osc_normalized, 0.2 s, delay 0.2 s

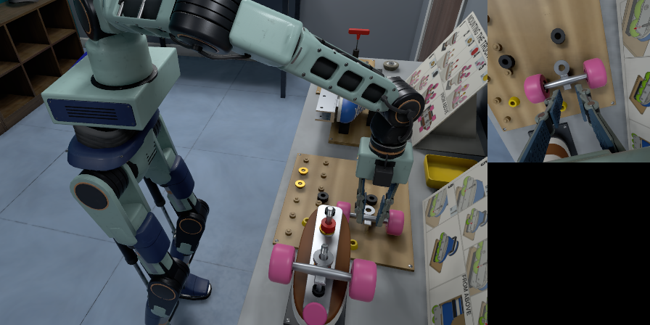R 603 -130 61, 0 0 -100, 100 -9 0, 28. Base. Camera 462 -741 684, -17 76 -63, 98 18 -4

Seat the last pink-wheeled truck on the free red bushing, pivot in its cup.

[0.001, 0.002, -0.037, 0.000, 0.000, 0.000, 0.59, 0.000, 0.000, 0.000]
